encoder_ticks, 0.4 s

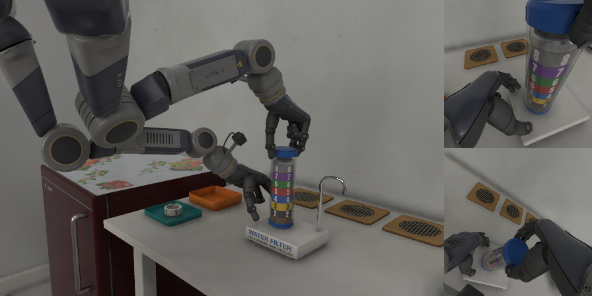R joints -53 52 61 82 -44 -71 -3, 594 -87 217, -1 0 -100, 99 -15 -1, 52, tips 16 12 124, 24 79 125, 6 80 125, -10 40 61, -21 39 55. L joints -19 27 1 56 21 -40 18, 593 -45 60, -1 -54 -84, -100 0 1, 72, tips 15 -3 124, 24 -90 125, 6 -91 125, -10 -40 66, -21 -39 60. Torso joints 657. Base. Camera -76 -592 388, 67 72 -19, 73 -68 1
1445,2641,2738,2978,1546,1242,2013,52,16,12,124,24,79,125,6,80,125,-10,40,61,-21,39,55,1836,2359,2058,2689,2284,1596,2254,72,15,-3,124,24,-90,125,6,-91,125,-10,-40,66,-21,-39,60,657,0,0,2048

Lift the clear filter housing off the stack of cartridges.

1627,2658,2705,2914,1900,1053,1388,37,17,38,120,23,67,123,6,68,123,-10,41,57,-21,40,52,1836,2360,2058,2687,2284,1597,2254,72,15,-3,124,24,-91,125,6,-92,125,-10,-40,65,-21,-39,60,657,0,0,2048
